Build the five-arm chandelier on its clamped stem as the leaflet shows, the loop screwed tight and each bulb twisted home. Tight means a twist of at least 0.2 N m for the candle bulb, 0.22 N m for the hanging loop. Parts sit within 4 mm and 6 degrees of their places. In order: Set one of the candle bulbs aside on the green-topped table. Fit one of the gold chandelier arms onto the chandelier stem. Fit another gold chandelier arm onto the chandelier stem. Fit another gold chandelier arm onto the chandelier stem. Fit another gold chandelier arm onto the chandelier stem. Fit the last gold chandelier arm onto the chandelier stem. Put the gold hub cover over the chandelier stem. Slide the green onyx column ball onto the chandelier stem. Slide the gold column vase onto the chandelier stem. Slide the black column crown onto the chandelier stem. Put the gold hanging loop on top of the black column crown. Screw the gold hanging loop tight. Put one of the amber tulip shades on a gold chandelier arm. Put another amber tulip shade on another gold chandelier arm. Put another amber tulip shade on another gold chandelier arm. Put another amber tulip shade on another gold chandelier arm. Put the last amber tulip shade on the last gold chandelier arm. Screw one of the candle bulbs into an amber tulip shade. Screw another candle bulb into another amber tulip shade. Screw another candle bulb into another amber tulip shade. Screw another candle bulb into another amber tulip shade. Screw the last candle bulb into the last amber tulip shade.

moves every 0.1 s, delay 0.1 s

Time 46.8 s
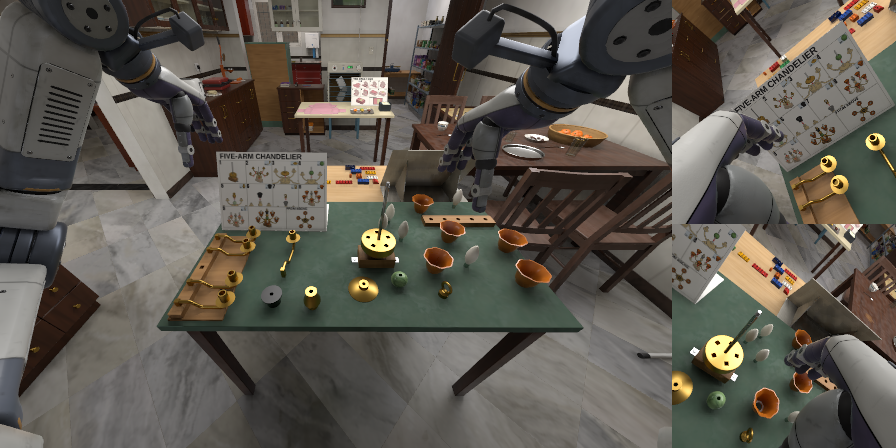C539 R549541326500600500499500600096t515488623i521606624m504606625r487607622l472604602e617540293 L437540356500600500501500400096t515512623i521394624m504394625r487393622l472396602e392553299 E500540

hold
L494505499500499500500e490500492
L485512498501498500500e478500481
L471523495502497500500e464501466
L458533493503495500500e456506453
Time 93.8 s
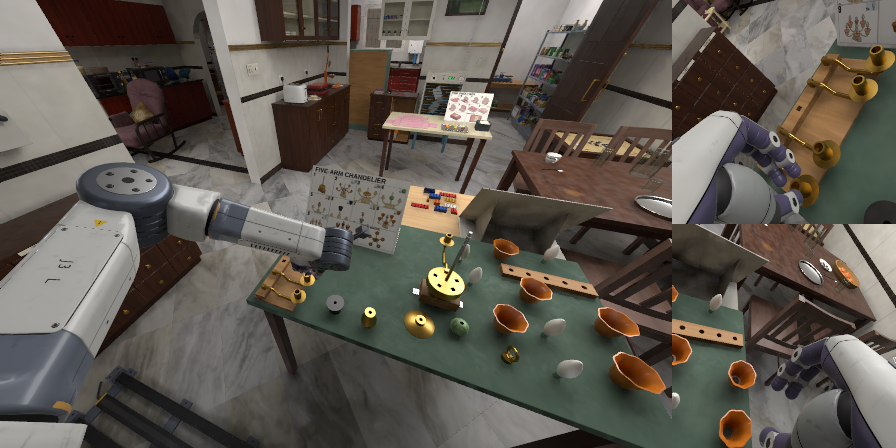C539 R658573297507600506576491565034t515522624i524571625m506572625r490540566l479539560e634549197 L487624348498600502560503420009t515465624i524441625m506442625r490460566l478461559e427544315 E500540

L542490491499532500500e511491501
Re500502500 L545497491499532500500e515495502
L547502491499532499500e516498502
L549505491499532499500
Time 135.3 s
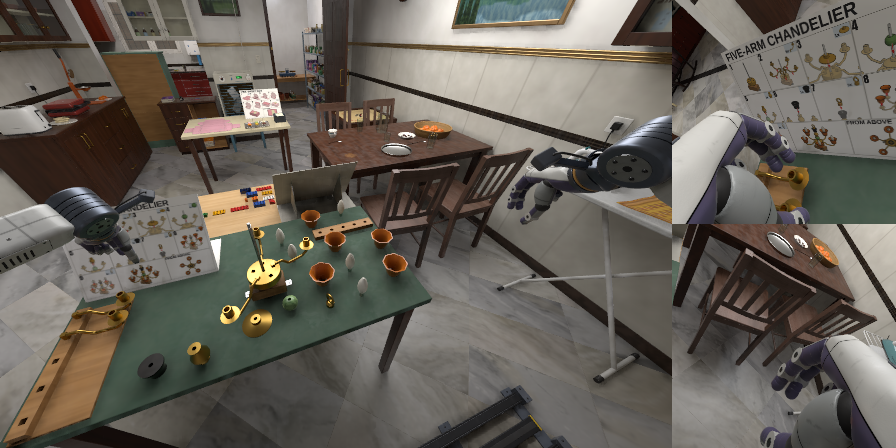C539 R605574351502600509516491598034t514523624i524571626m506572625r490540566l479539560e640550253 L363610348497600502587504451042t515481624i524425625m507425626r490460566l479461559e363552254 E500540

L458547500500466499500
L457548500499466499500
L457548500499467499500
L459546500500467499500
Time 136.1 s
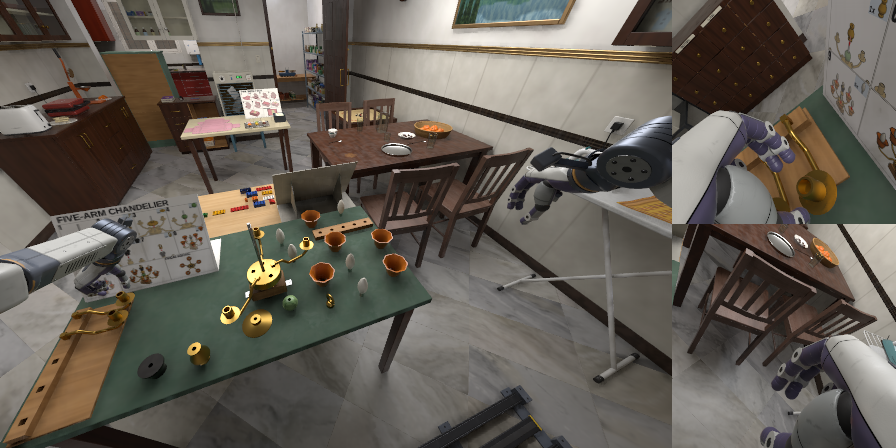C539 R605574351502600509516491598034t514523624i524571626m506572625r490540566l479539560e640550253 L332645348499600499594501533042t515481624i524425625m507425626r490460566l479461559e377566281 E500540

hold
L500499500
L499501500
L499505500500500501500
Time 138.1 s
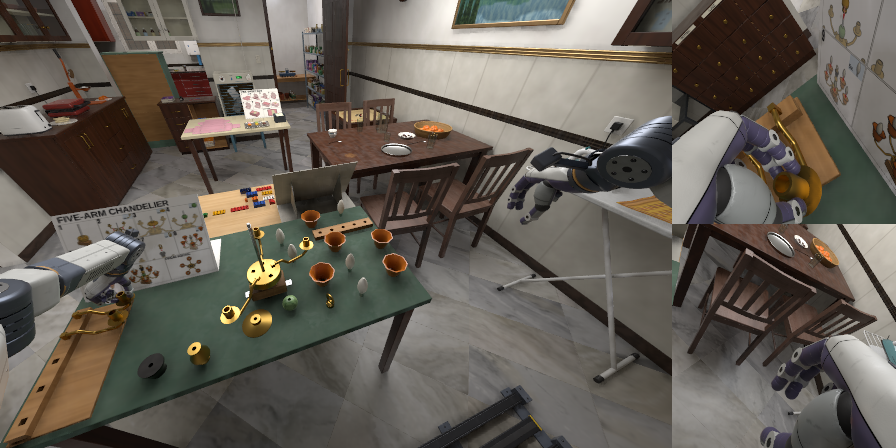C539 R605574351502600509516491598034t514523624i524571626m506572625r490540566l479539560e640550253 L332655348498600499594502534019t515472625i524438626m506439626r490460566l479461559e380572285 E500540

Lt502481494i499507497m500508496r500500497l501499497
Lr500500497
L500500500500500501500i499508498r500500497l501500498
L500499500500500502500r500500497l500500498
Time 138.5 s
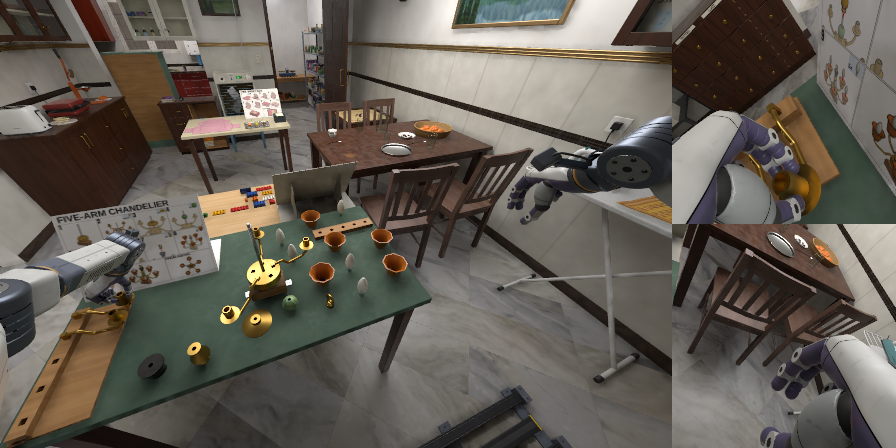C539 R605574351502600509516491598034t514523624i524571626m506572625r490540566l479539560e640550253 L332655348498600499594502534016t515470624i524438625m507439625r490460562l479460556e380572285 E500540

L500498500499500503500r500500497l500500498e501496501
L501495500499500503500e500495503
L501493500499500504500r500499497l500499498e499496502
L500489500499500504500e498494500
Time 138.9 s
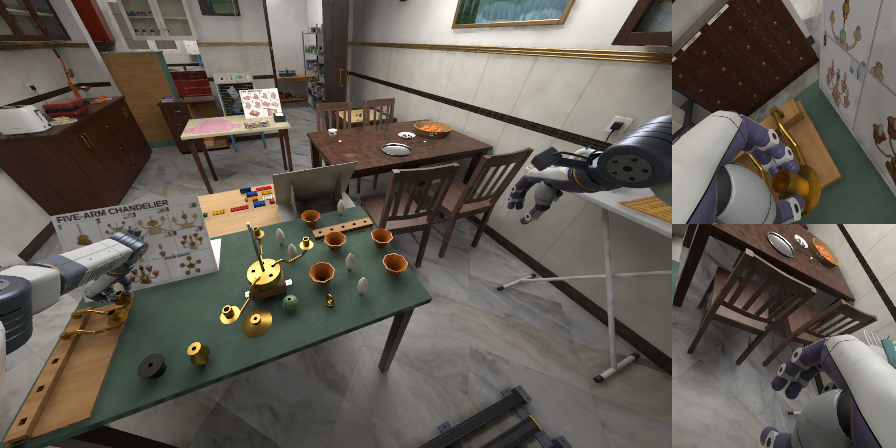C539 R605574351502600509516491598034t514523624i524571626m506572625r490540566l479539560e640550253 L332654348494600498594506534016t515470624i524438625m507439625r490460559l479460554e380571285 E500540

L501487500499500503500
L500487500t501484495m499509496r500499499l500499498
L500490499
L500494500
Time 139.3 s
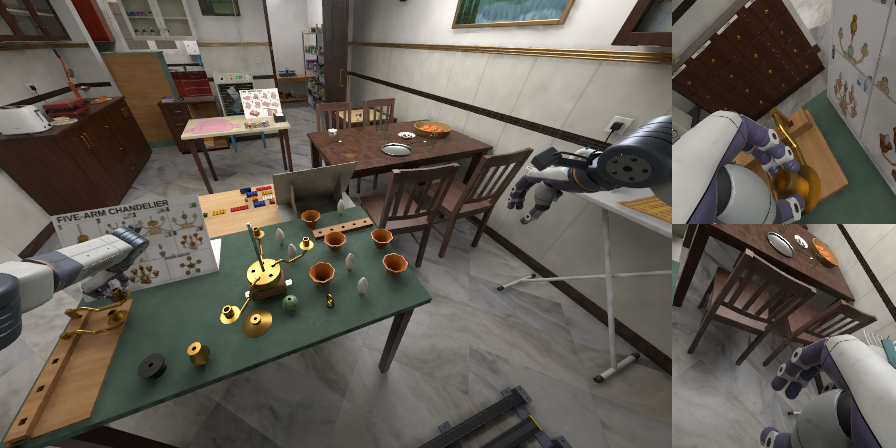C539 R605574351502600509516491598034t514523624i524571626m506572625r490540566l479539560e640550253 L332648348490599497593510534016t515469624i524438625m506439625r490458557l478459551e379567284 E500540

Lr499499499
hold
hold
L500495500
L501490500500501500500
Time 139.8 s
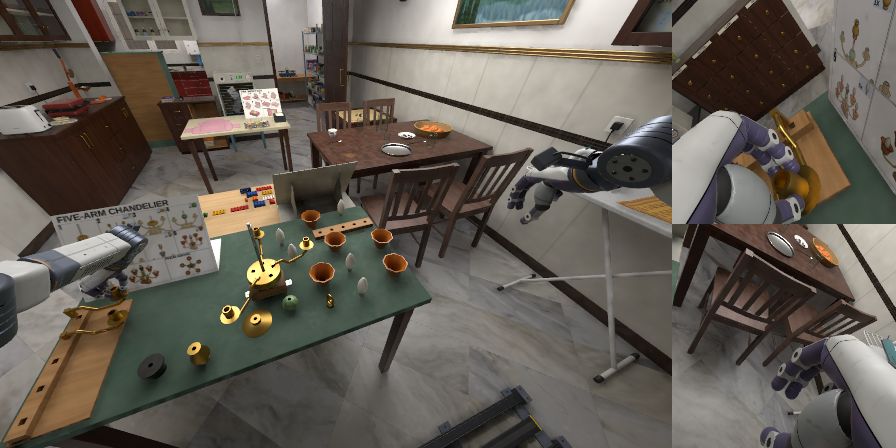C539 R605574351502600509516491598034t514523624i524571626m506572625r490540566l479539560e640550253 L332647348490599497593510534016t515469624i524438625m506439625r490458556l478458551e379567284 E500540

L507486498500508500500
L514485496499516500500
L521486493499524500500
L526487492500529500500
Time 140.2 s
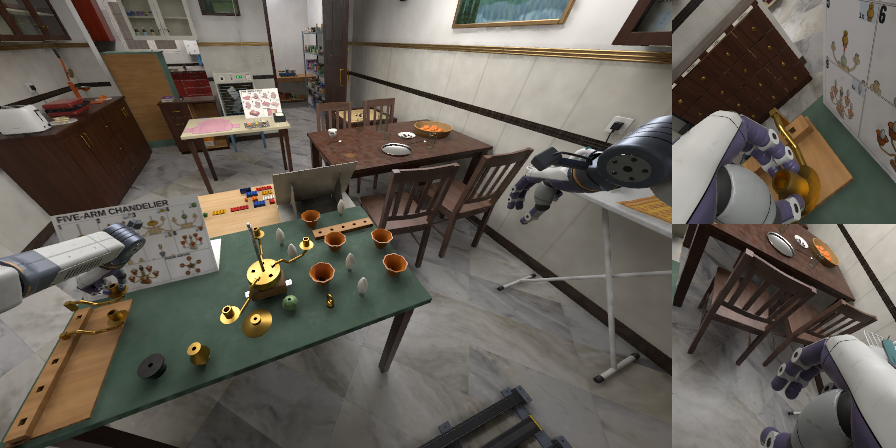C539 R605574351502600509516491598034t514523624i524571626m506572625r490540566l479539560e640550253 L337642346490599498599510514016t515469624i524438625m506439625r490458556l478458551e372561275 E500540

L528488491500531499500
L528489491500531499500e483489463
L528489492500531499500e486490464
L528489492500531499500
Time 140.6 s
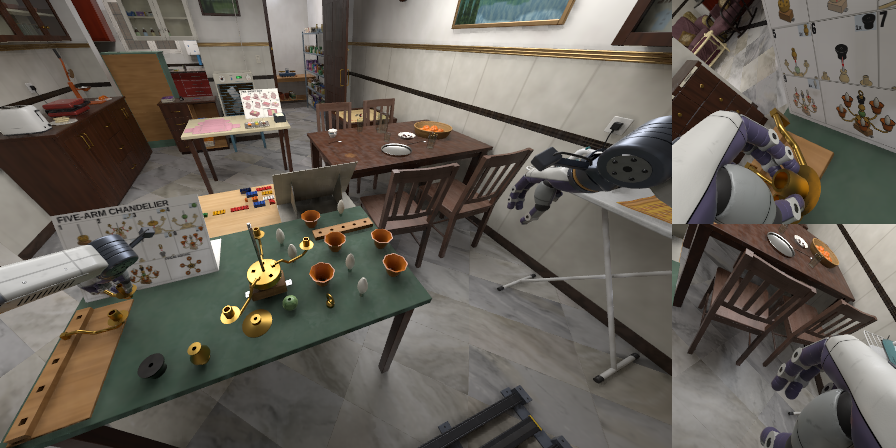C539 R605574351502600509516491598034t514523624i524571626m506572625r490540566l479539560e640550253 L347638343491600502596510475016t515469624i524438625m506439625r490458556l478458551e366558263 E500540

L527489492499532499500
L527488492500532499500
L527488492500531499500
L527488492500531500500
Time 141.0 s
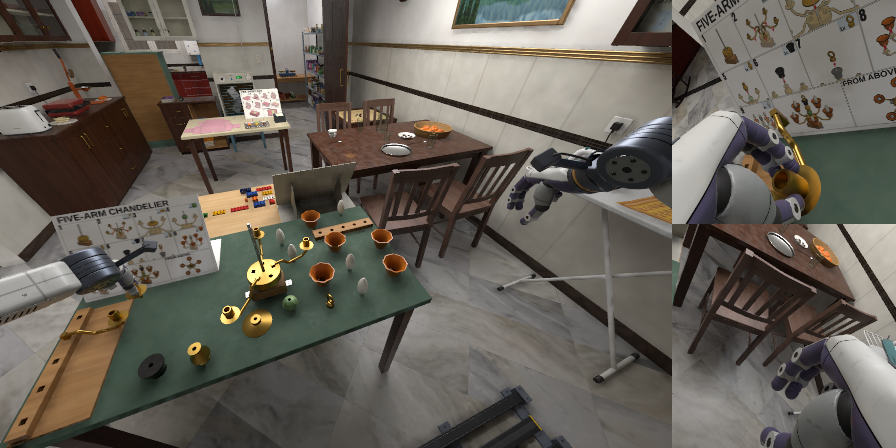C539 R605574351502600509516491598034t514523624i524571626m506572625r490540566l479539560e640550253 L361633340494600505571508430016t515469624i524438625m506439625r490458556l478458551e361556244 E500540

L527488492500531500500
L527489492499531499500t500485496i499509497m500509497r500499500
L527489492499531499500
L527488493500531500500
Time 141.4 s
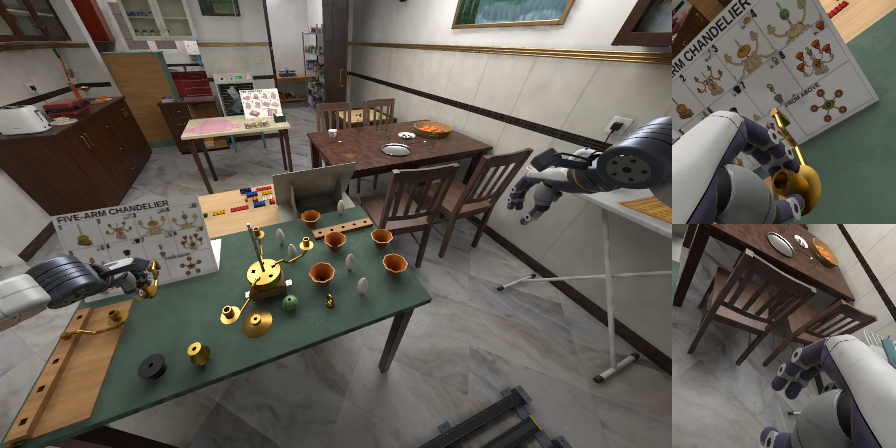C539 R605574351502600509516491598034t514523624i524571626m506572625r490540566l479539560e640550253 L371628337496600506538507408016t514469624i524438625m506438626r490457556l478458551e360556236 E500540

L527489492500531500500
L527489493499532499500
L524490497499532499500
L522492502499531500500
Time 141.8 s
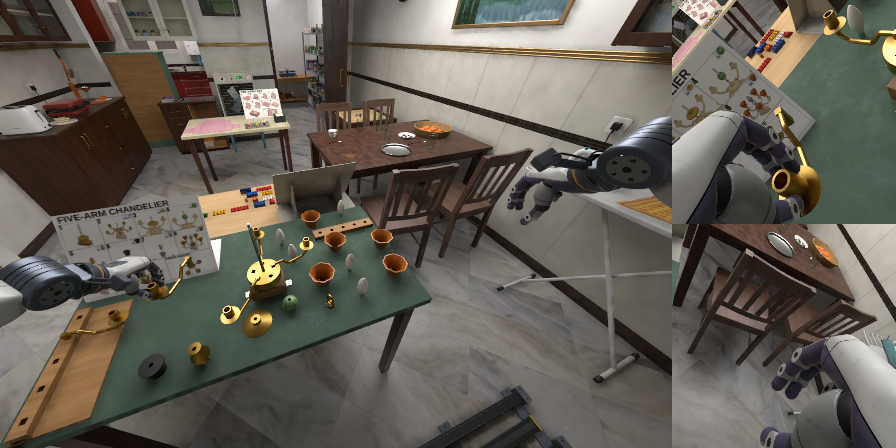C539 R605574351502600509516491598034t514523624i524571626m506572625r490540566l479539560e640550253 L384623334500600506487506401016t514469624i525438625m506438626r490457556l478458551e360555230 E500540

L519496508499531500500
L516499514499532500500
L512501522500531500500
Re499500500 L510503527499531500500e505498546
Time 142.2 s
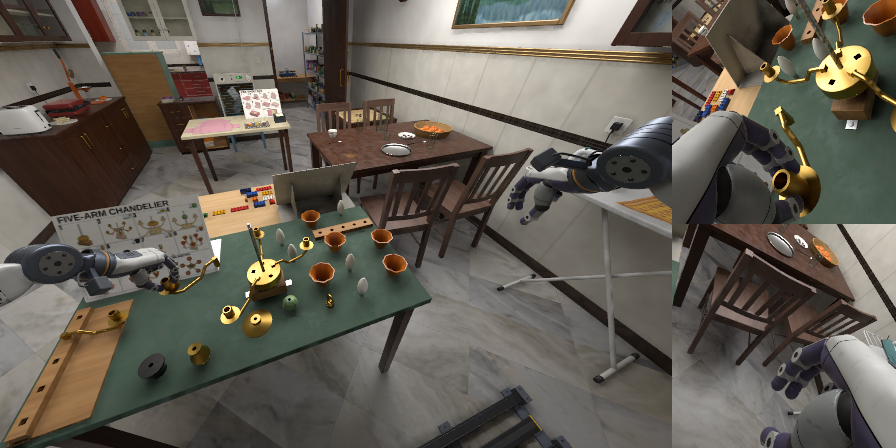C539 R605574351502600509516491598034t514523624i524571626m506572625r490540566l479539560e640550253 L391622339502600505445505417016t514469624i525439625m506438626r490457556l478458551e360555241 E500540

L508504529499532500500t502484495i498508497e509498552
L508503530500532501500e513499554
L509504530500532501500
L509503530501532500500
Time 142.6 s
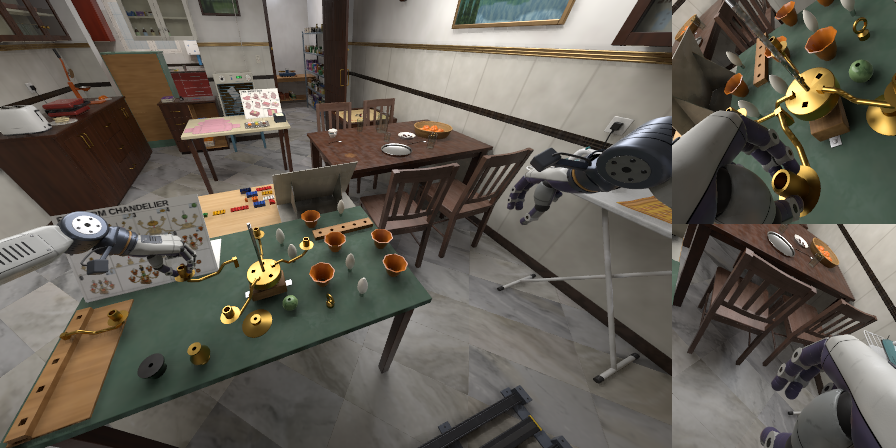C539 R605574351502600509516491598034t514523624i524571626m506572625r490540566l479539560e640550253 L394624352503600502413503450016t514469624i524438625m506438626r490457556l478458551e366555263 E500540

L508504530500531500500
L507505528500530501500
L507504524500525501500
L505502516500518501500
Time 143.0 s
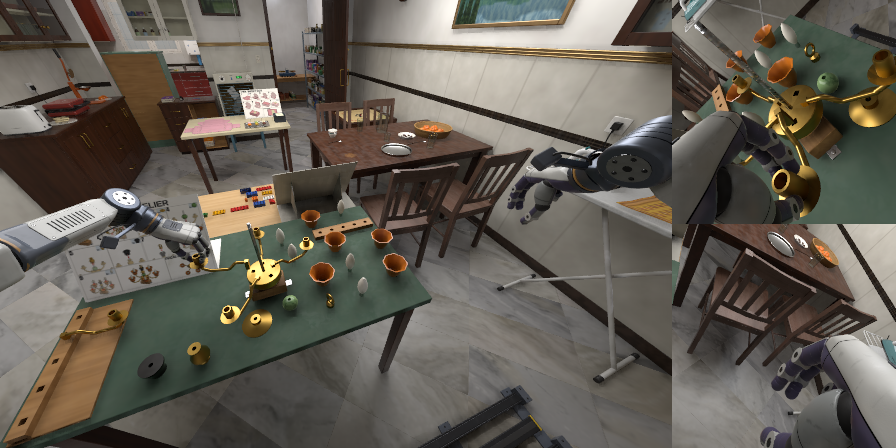C539 R605574351502600509516491598034t514523624i524571626m506572625r490540566l479539560e640550253 L397626362504600501401504487016t514469624i524438625m506438626r490457556l478458551e376559281 E500540

L502500508500509501500
hold
Lt503485495i498509497m499510495
hold
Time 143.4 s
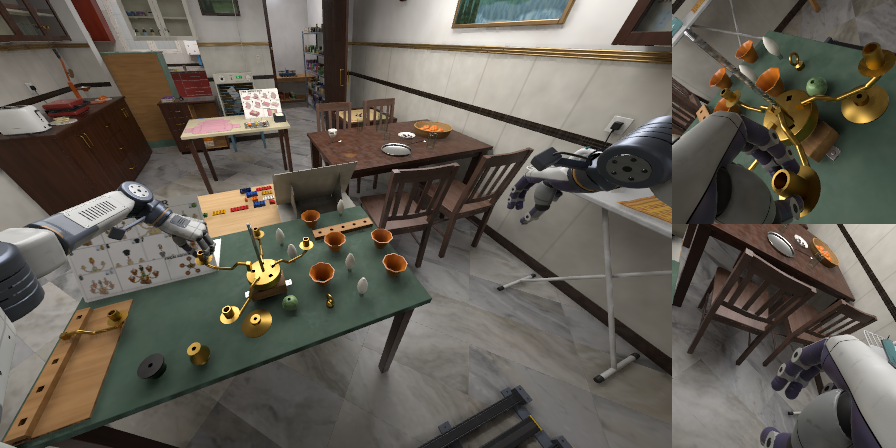C539 R605574351502600509516491598034t514523624i524571626m506572625r490540566l479539560e640550253 L398626365503600501400503499016t514469624i524438625m506438626r490457556l478458551e384561291 E500540

L500500500
L500503500500499499500
L499505500500498498500
L499506500500497498500
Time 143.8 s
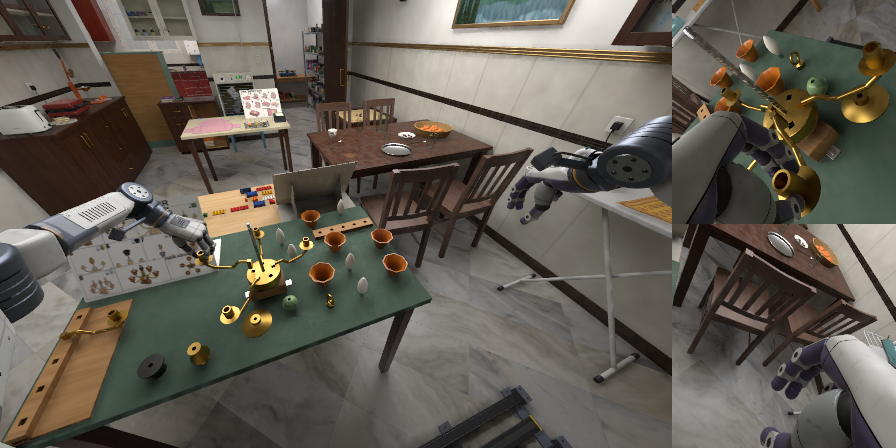C539 R605574351502600509516491598034t514523624i524571626m506572625r490540566l479539560e640550253 L398627365504600501400504498016t515470624i524438625m506439625r490457556l478458551e383561291 E500540

L499506500500497498500e500501500
L499506499
L500505500
L501504500
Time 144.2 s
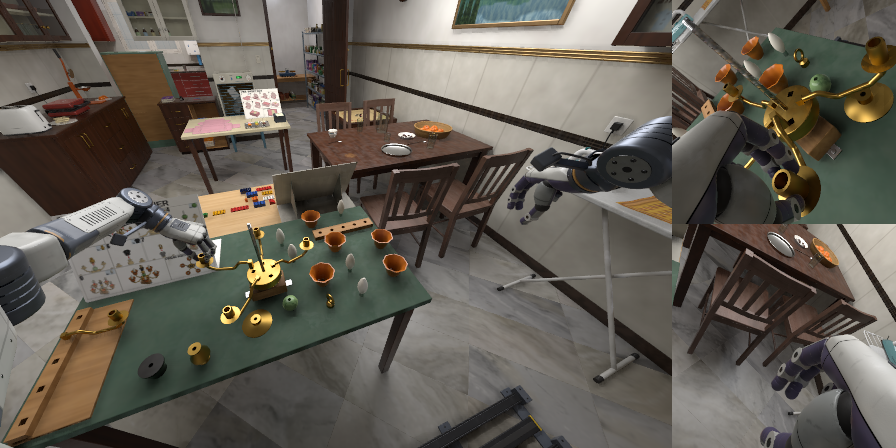C539 R605574351502600509516491598034t514523624i524571626m506572625r490540566l479539560e640550253 L398630365506600501400506495016t515470624i524438625m506439625r490457556l478458551e384563291 E500540

L502502500
L501502501t501484496
L500502502
L501501501
